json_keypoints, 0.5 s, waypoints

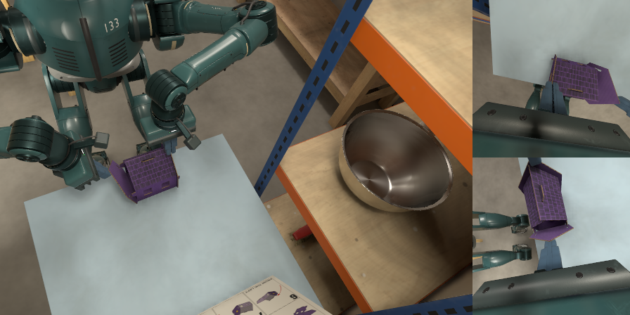R 450 -40 125, -5 42 -91, 99 11 0, 0. L 438 119 141, 1 2 -100, 12 -99 -2, 1. Base. Camera 845 12 824, -42 32 -85, 36 92 16
{"right": {"points": [456.4, -90.1, 233.7, 440.5, -41.3, 124.7, 460.4, -39.1, 124.7]}, "left": {"points": [436.7, 116.5, 261.1, 438.8, 108.1, 141.0, 436.4, 128.9, 141.3]}, "base": [0.0, 0.0, 0.000]}

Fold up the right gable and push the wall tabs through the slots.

{"right": {"points": [453.6, -65.0, 237.2, 437.7, -16.0, 128.4, 457.6, -13.7, 128.4]}, "left": {"points": [436.9, 116.2, 259.0, 438.8, 107.9, 138.9, 436.4, 128.3, 139.2]}, "base": [-0.2, 0.2, 0.000]}
